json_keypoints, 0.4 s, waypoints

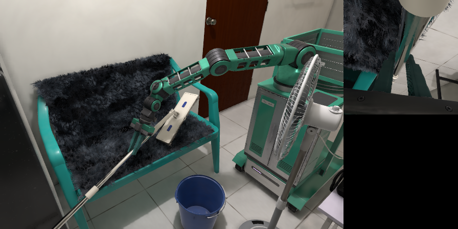R 1123 -364 524, 57 11 -82, -22 98 -2, 21. Camera 1495 494 1331, -50 -68 -53, -81 59 0
{"arm": {"points": [1054.7, -378.0, 621.5, 1127.2, -384.4, 523.9, 1118.2, -344.4, 523.2]}}

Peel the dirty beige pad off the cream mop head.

{"arm": {"points": [1053.9, -379.6, 620.9, 1125.1, -375.6, 523.9, 1120.8, -356.0, 523.6]}}
